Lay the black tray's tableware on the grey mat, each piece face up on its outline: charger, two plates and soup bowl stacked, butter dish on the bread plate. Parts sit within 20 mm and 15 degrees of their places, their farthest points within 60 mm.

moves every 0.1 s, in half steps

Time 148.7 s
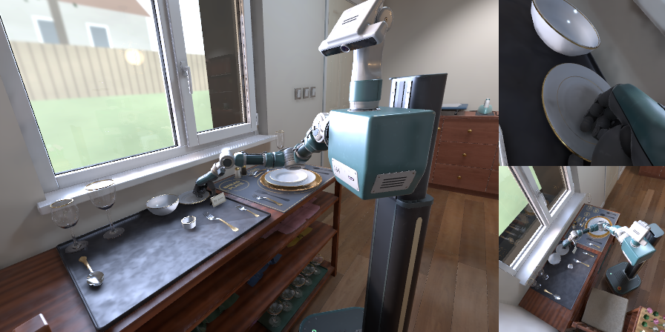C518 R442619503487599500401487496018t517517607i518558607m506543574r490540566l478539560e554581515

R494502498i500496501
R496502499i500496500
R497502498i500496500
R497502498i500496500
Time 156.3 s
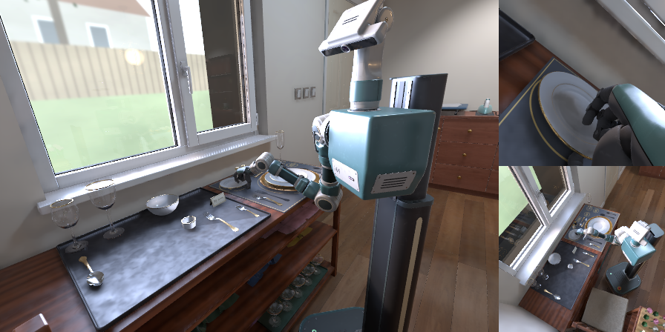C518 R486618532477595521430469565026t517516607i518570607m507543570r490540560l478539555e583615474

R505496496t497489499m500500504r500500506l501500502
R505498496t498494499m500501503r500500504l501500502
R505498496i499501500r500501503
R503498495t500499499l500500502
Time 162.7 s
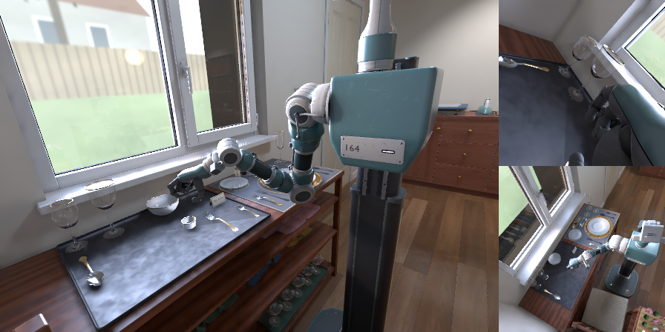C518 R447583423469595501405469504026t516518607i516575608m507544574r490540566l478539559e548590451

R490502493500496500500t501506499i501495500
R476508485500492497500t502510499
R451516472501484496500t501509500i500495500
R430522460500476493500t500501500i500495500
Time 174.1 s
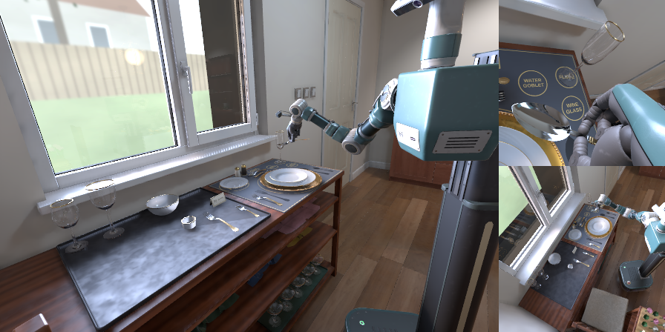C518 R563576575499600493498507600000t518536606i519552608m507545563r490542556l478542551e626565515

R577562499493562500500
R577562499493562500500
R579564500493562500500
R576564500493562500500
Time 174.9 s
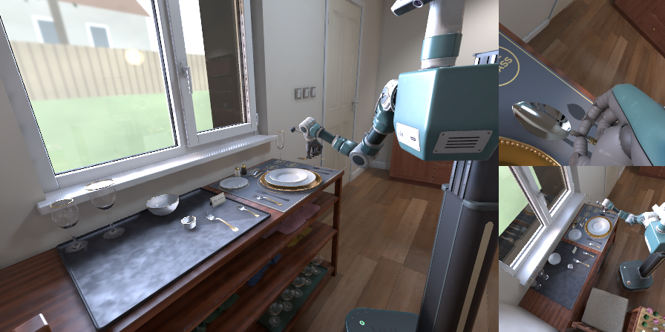C518 R589602576488598488565517574000t518536606i519552608m507545563r490542556l478542551e631577503

R520572497500516500500e506516482
R508564499
R501550498
R501536498
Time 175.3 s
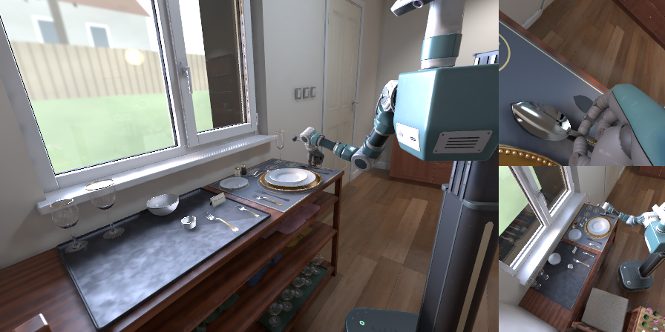C518 R591616576487598488570517569000t518536606i519552608m507545563r490542556l478542551e632581500

R501520498
R501510498500500500500
R501504498
hold
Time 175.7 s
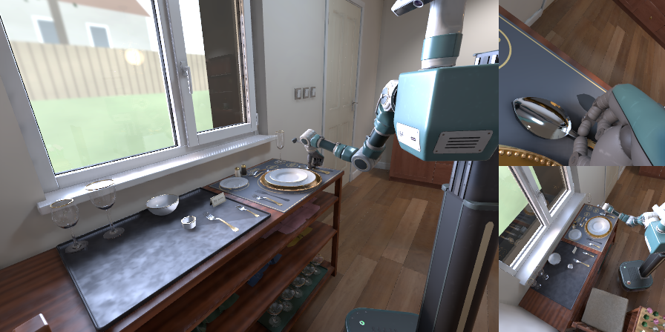C518 R591618576487598489570517569000t518536606i519551607m507545563r490542556l478542551e632581499

hold
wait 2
Rt500504499i501497499
Rt500501500i500499500
Rt500499500i500501500
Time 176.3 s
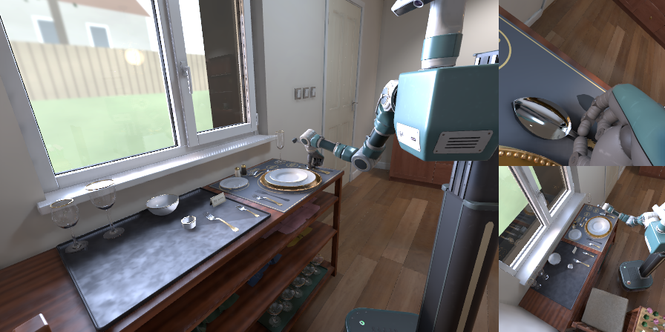C518 R591618576487598489570517569000t518536606i520551607m507545563r490542556l478542551e632581499

Rt500498500
Rt500497500i500502500
Rt500497501i499503500
Rt500494502i499508500m500500502r500499501l500499501
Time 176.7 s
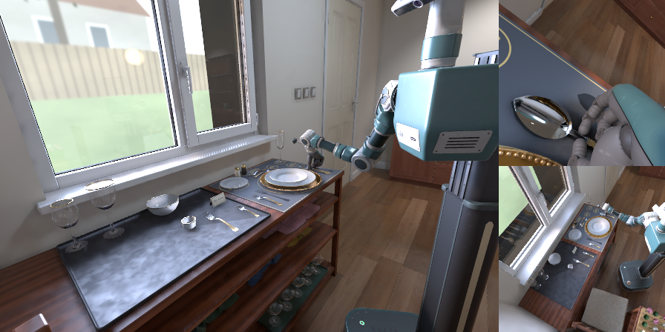C518 R591619576487598488570517569002t518533606i519554607m507545563r490542556l478542551e632581499

R501498496t500492500i498514500m500499506r500497503
Rt500495500i499510501r500499506l500499503
Rt500499500m500500506r500499505l501498506
R501496498m499500506
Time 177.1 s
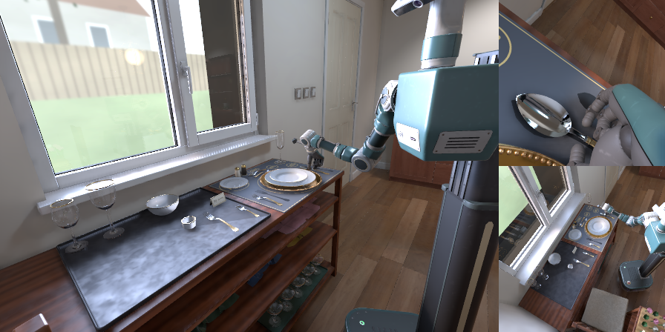C518 R591618576487598488570517569013t518527607i518566608m507544570r490540562l478540556e632581499

R501488498r500500502l500500503
R500478497r500500502l500500502
R496464492500496500500m500500501r500500502
R487454483500490500500r500500502
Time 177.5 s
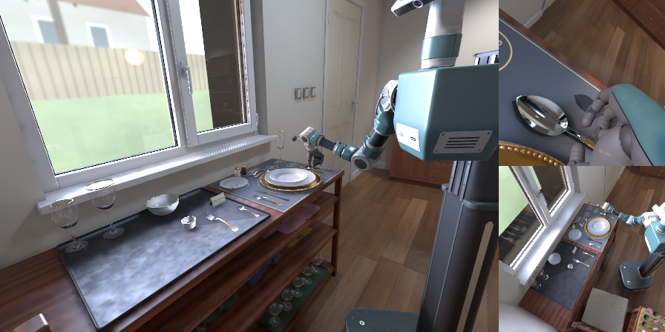C518 R590614575487598488569517571012t518528607i518566608m506544574r490540564l478539559e632581499

R472452467501478498500r500500502l501500501
R454460450501466498500
R437476430504454498500
R425488419504444498500e512512484
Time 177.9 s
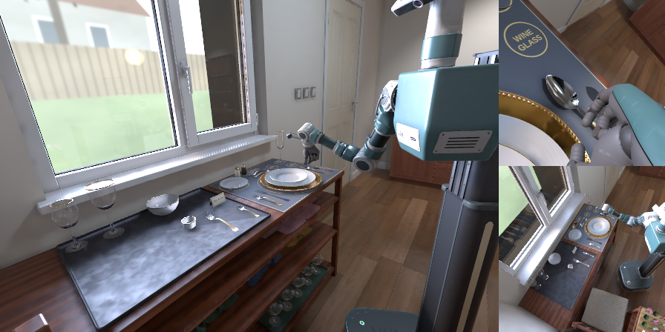C518 R580607564492599488549515586012t518528607i518566608m506544574r490540566l479539559e633582498

R418496412504440498500e512510484
R420496413503440500500e508506489
R418496412504440501500
R419496410504440501500
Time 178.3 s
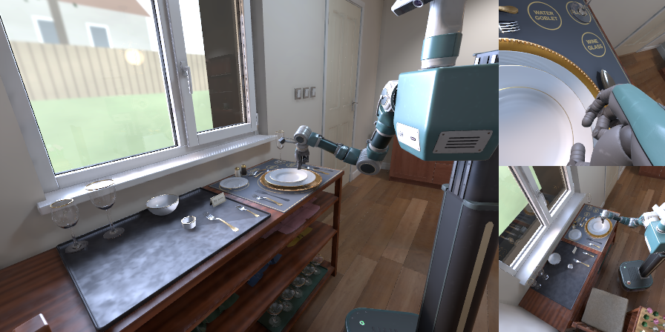C518 R564606547499599489510511599012t518528607i518566608m506544574r490540566l479539559e634584495

R417498409504440501500
R417498409504440501500
R418496412503438502500
R418496412503438502500
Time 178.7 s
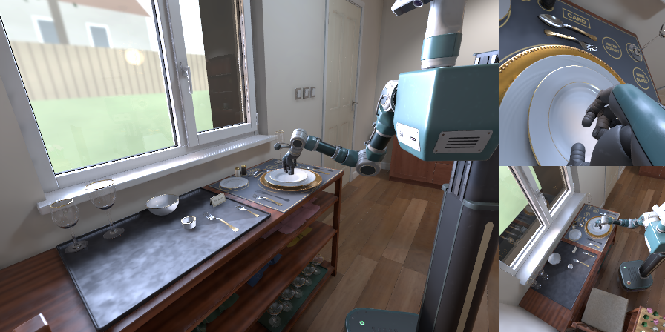C518 R549606532502600492473508596012t518528607i518566608m506544574r490540566l479539559e632584494

R420496413503440502500e477496508
R419496410503440502500
R421496411504440505500
R419496410503440507500
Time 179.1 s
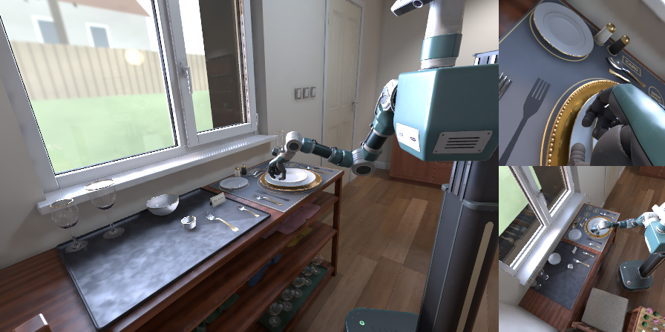C518 R533606514504600497436505577012t518528607i518566608m506544574r490540566l479539559e626584495

R421498411501440506500
R420496413502440504500
R420496413502440504500
R418496412501440506500
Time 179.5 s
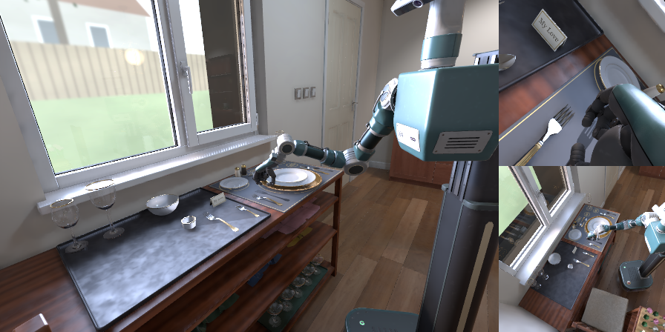C518 R514605495502600500408502539012t518528607i518566608m506544574r490540566l479539559e616583494

R418498412501440506500
R420496413500440507500
R420496413498440506500
R420496413498440506500
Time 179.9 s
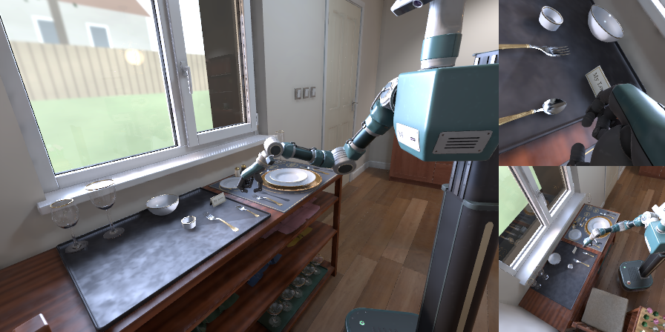C518 R500605479499600501400499504012t518528607i518566608m506544574r490540566l479539559e603580492

R418496412498440506500
R420496413498440506500
R420496413498440506500
R420496416498440506500
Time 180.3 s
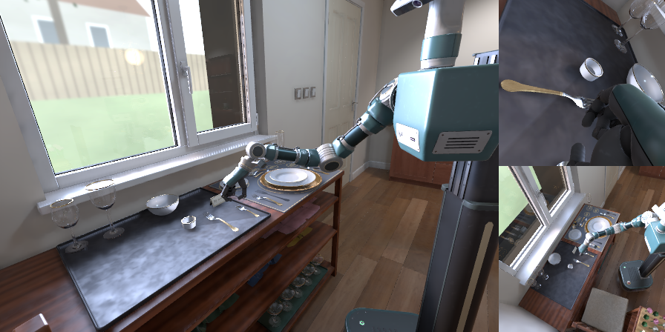C518 R482605460496600499409496458012t518528607i518566608m506544574r490540566l479539559e586574486

R425496422497446505500
R437496433498454503500
R457498450498466503500
R474496467498478503500
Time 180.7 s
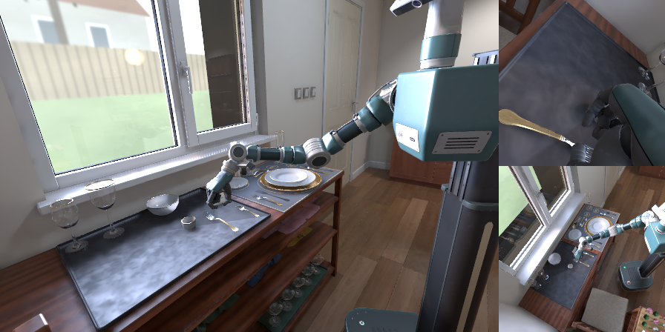C518 R470605448495600496426493433012t518528607i518566608m506544574r490540566l479539559e571565477

R489498485499490502500
hold
hold
hold
R501512498500500500500
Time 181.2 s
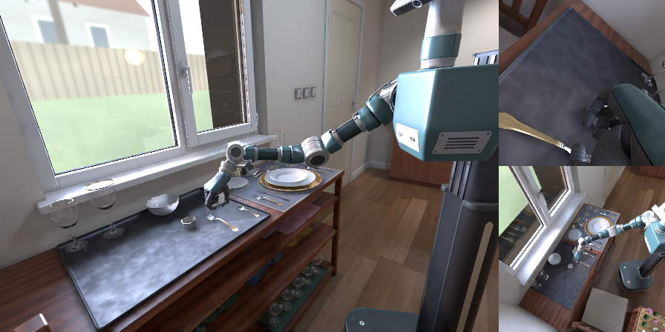C518 R469604447494600495428493431012t518528607i518566608m506544574r490540566l479539559e568563475

R501528498
R502544497
R504550498
R504544498
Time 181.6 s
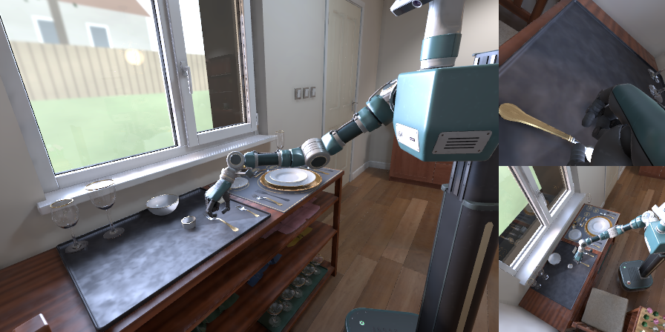C518 R469613447495600495428493431012t518528607i518566608m506544574r490540566l479539559e568564473

R503532500
R501520498
R501514498
hold
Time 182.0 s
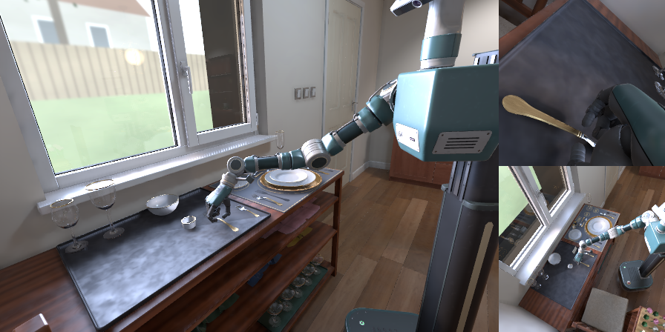C518 R469617447494600495428493431012t518528607i518566608m506544574r490540566l479539559e568565472

hold
hold
R504500498t499505499i500495500
R504502498
Ri500495500
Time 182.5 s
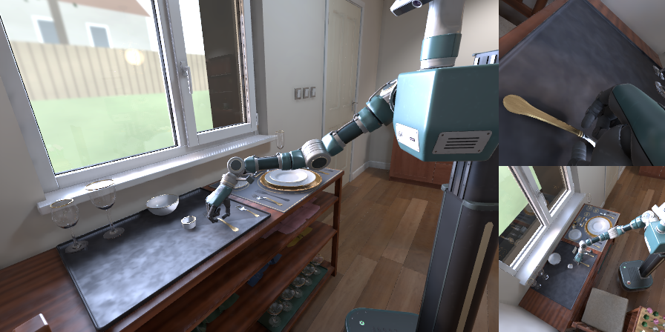C518 R469618447494600495428493431007t517531606i518563608m506543574r490540566l479539559e569565471

R501500498t500502500i500495500
Ri501495500
Rt501502500i501495500
Rt501503500i501495500
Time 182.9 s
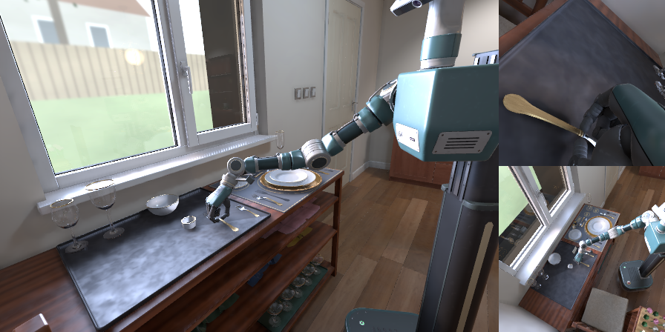C518 R469618447494600495428493431002t517534606i519557608m506543574r490540566l479539559e568565471

Rt500503500i500495500
Rt500503500i500495499
Rt500499500i500499499
Rt501501498i501497497m500500499r500500499l500500499
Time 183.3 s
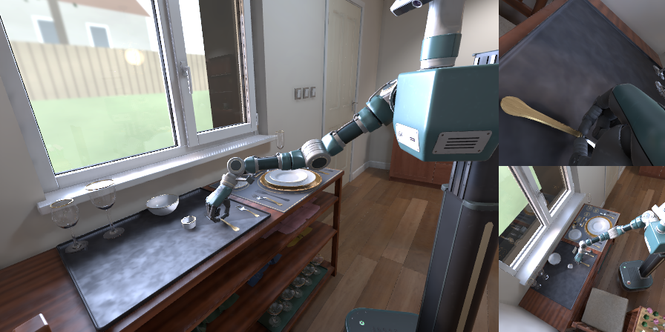C518 R469618447494600495428493431000t518535607i519554608m506543574r490540566l479539559e568565471

Rt501504497i501495497m500500497r500500497l500500497
R501490498
R501480498t500505498m500500497r500500497
R503464500t500506498i501496498m500500497r500500497l501501498
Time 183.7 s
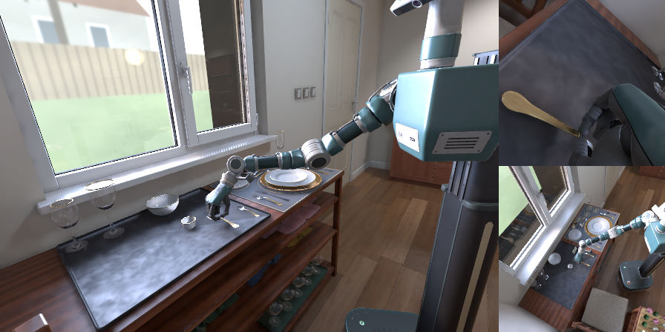C518 R469616447494600495428493431000t518536606i519553607m506544570r490540562l479540557e568565472

R504452498m500500497l501501498
R508436499i501495498m500500497r500500497l501501498
R516424502m500500497r500501497l500500498
R541422512501500498500
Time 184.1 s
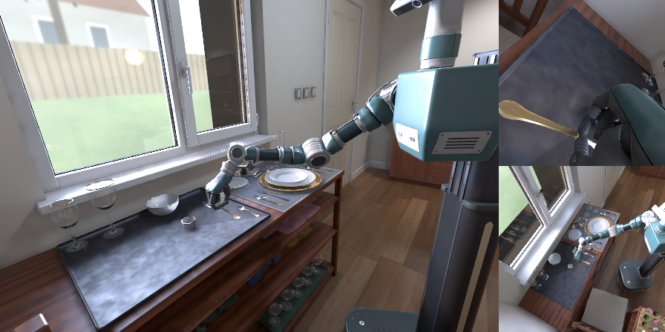C518 R471603447494600495428493431000t517537606i519552608m506544566r490540559l479541554e570564476

R566426520503500495500t501504499i500496498m500500497r500501498l500500498
R594432530505500493500
R608434535505500493500m500501500r500501500
R612438536505500493500
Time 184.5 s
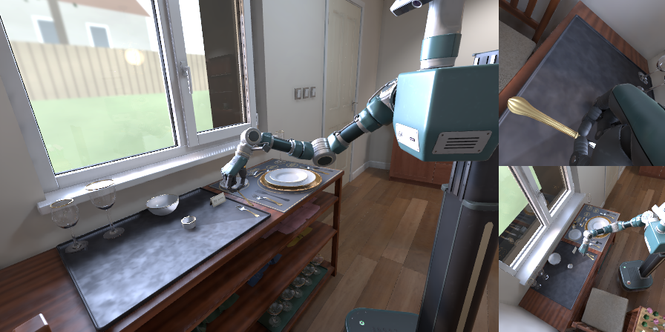C518 R489590454497600499427497431000t518537607i519551607m506544565r490541558l479541552e580568488

R606442534505498493500
R582456527t501505497l500500501
R554472517503500495500t501507496i501495498m500500499r500501499l500501500
R527486507
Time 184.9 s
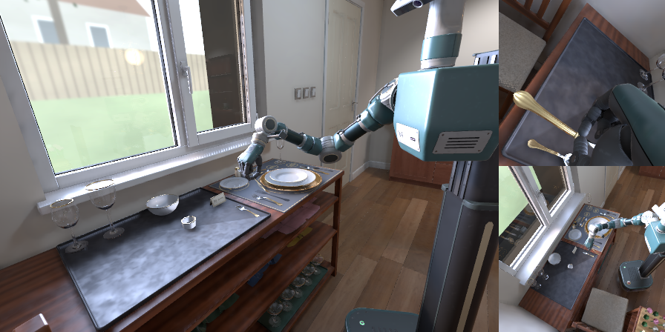C518 R504582459500600502427501431000t518537607i519551607m506544565r490542558l478541553e590568498

hold
Rm500501498r500501498l500500499
hold
hold
R502502497
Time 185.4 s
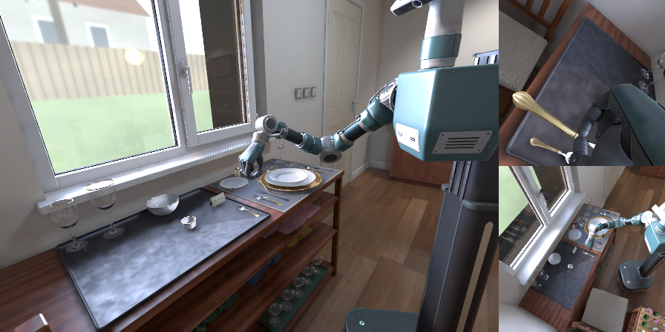C518 R504582459501600502427502431000t518536607i519551608m506545563r490543556l478541551e590568498

R502514497e500514503
R501532498e499532502
R501548498e500546500
R501556498e503550500
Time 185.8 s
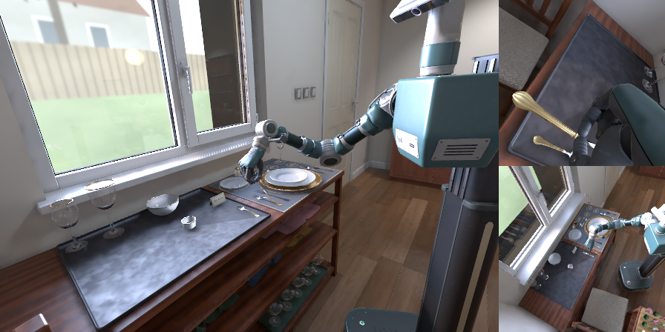C518 R504587459501600502427502431000t518536607i519551608m506545563r490543556l478541551e590573498

R502554497e503548500
R501548498e502546501
R501542498i501496498l500501499e500544500
R501542498e500544500
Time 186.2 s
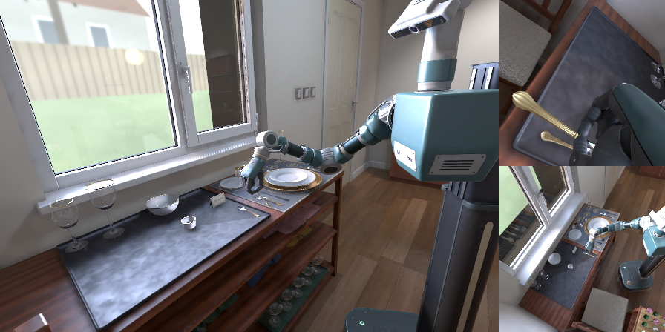C518 R504598459501600502427501431000t518536607i520551608m506545563r490543556l478542551e591583498

R502538497e498542499
R502528497e494538501
Re494524501
R501502498
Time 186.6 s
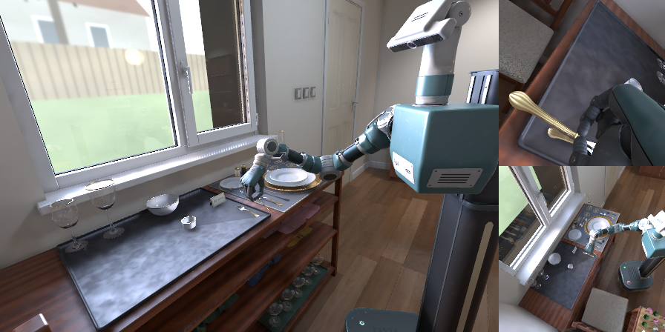C518 R505604459501600502427502431000t518536607i520551608m506545563r490543556l478542551e590590498

Rt501508495i500497499
hold
hold
hold
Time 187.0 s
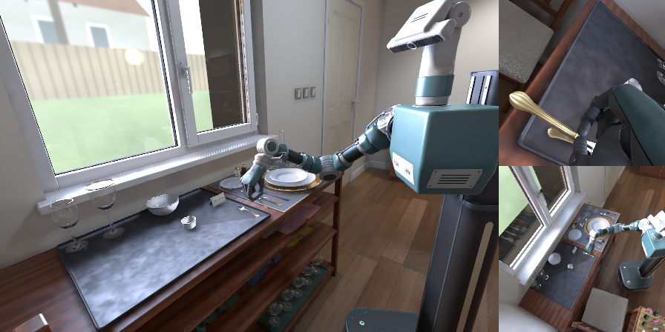C518 R504604459501600502427502431000t518536607i520551608m506545563r490543556l478542551e590590498

R507494510
R515486528501498498500
R525478557503498495500
R535474582507496493500
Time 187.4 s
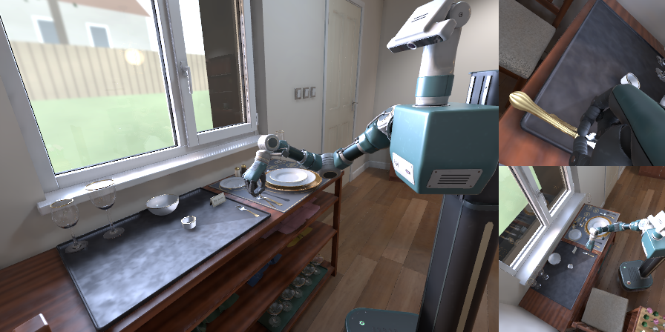C518 R507602465502600502428503430000t518536607i520551608m506545563r490543556l478542551e592589501

R546476604509496491500
R552482616509496491500
R552500616510496490500
R548518605510496490500
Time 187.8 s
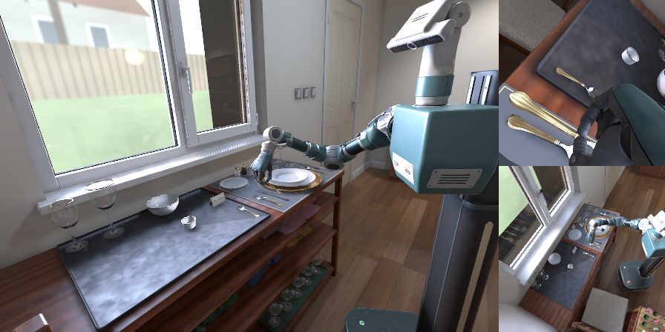C518 R517599487507599509430511429000t518536607i520551608m506545563r490543556l478542551e601582512

R538540581507498493500
R526558556505498496500
R515566528
R506564509
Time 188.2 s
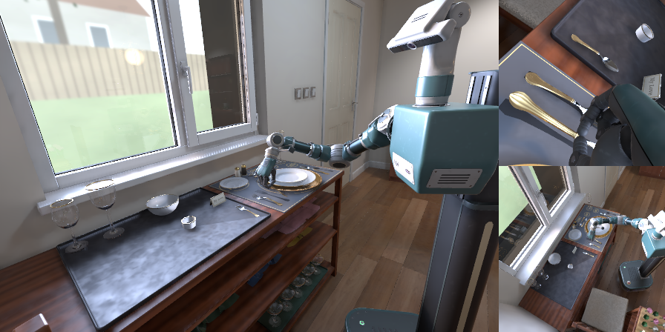C518 R522611501511599512432516428000t518536607i520551608m506545563r490543556l478542551e609582515

R501552498501500498500
R502538497
R501522498
R501512498
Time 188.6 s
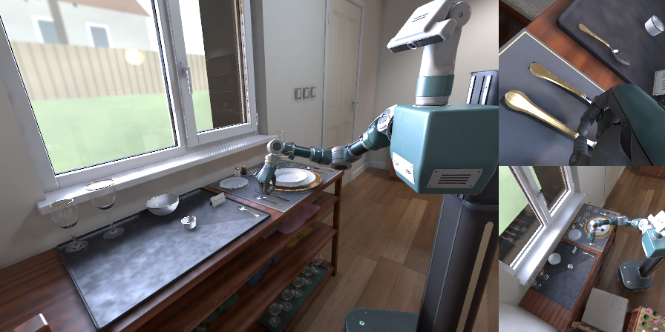C518 R522617501511599512432517428000t518537606i520552608m506545563r490543556l478542551e610584514

hold
R503508500
hold
hold
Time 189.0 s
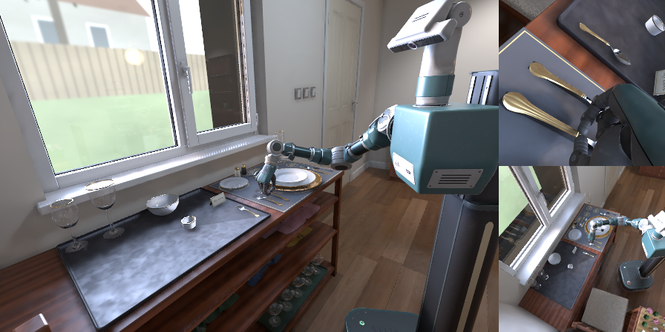C518 R522618501511599513432517428000t518538606i520553609m506545563r490543556l478542551e610584514

hold
Rt501503499i500497499
Rt500500501i500499499
Rt500499500i500500499
Rt500498500i500501499
Rt500497500i500502500
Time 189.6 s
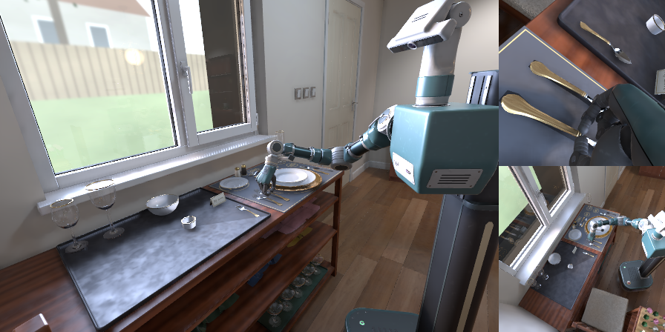C518 R522618501511599513432517428000t518536605i520555608m506545563r490543556l478542551e610585514

Rt500496500i500503500
Rt500491502i499510500m500499504r500498504l501498503
Rm500498507r500499504l500499503
Rt500497501i499506500m500498507r500498507l501497504
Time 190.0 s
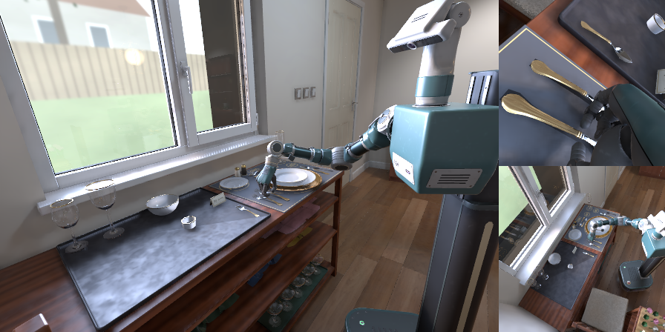C518 R522618501511599513432517429011t518528607i519564608m506544568r490542559l478541553e610585514

Rt500502500i499501500m500499507l501499505
R501488498m500500505r499500504l500500503
R501468498r500500502l500500503
R501450498r500500502
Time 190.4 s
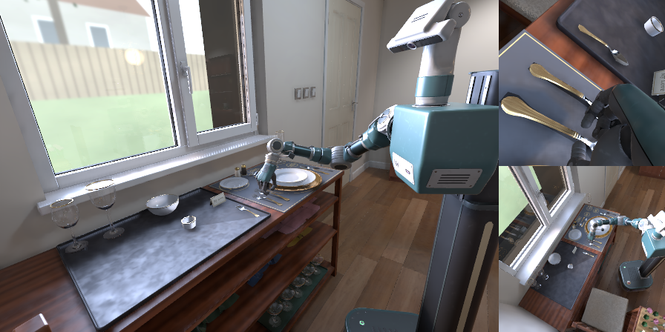C518 R522615501511599512432517428008t518531607i518564608m506543573r490541564l478540557e610584514

R501442498
R501452498m500500501l501500501
R502472497r500499501l501500501
hold
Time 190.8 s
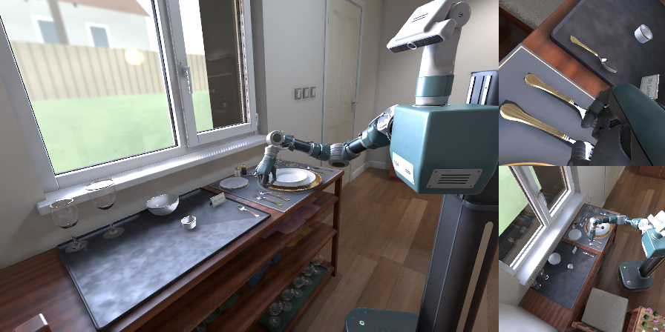C518 R522607501511599513432517429008t518531607i518564608m506543574r490541565l479539559e608581516

Rl500500501
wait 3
R490498486499500502500t500497500i500502500
R478498469498502503500
R457498443495502507500
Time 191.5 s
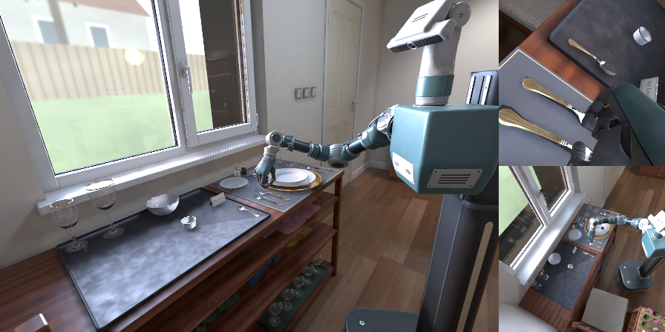C518 R520607498511599512432516429010t518529607i518565608m506543574r490540566l479539560e606582515

R442496419491504509500
R428494402490504510500
R421494394490504510500
R422494395490504510500
